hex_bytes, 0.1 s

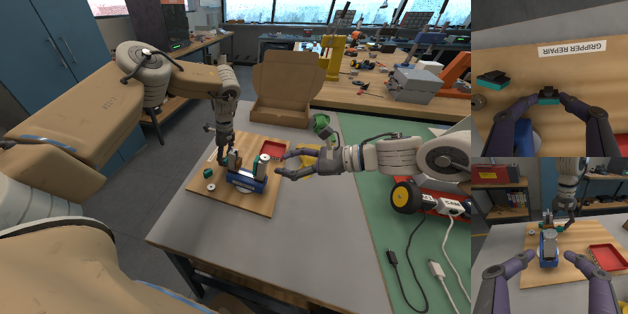R 134 333 350, -75 50 43, 50 0 87, 46, tips 0 -32 145, 0 31 147. L -39 461 507, 0 100 0, 41 0 91, 27, tips 0 21 146, 0 -23 147. Base. Head 34 41. Camera 499, 0 66 75, 100 0 0

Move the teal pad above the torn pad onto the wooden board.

800800800800800800A1D800800800800800800800800800800800800C6D80083E8098007B180F800800800800800
